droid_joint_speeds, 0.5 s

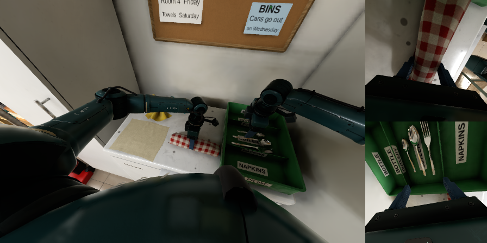R joints 77 35 -85 96 68 -83 -29, 518 -141 157, 21 -1 -98, -98 -2 -21, 83. L joints 68 22 -92 80 -99 81 -30, 440 78 37, -19 -2 -98, -98 -2 19, 58. Torso joints 506. Base. Camera 104 24 581, 62 20 -75, 31 -95 0

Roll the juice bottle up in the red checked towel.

[0.00, 0.00, 0.00, 0.00, 0.00, 0.00, 0.00, 0.24, -0.03, -0.26, 0.07, -0.65, 0.38, 0.34, -0.42, 0.56, 0.000, 0.000, 0.000, 0.000]
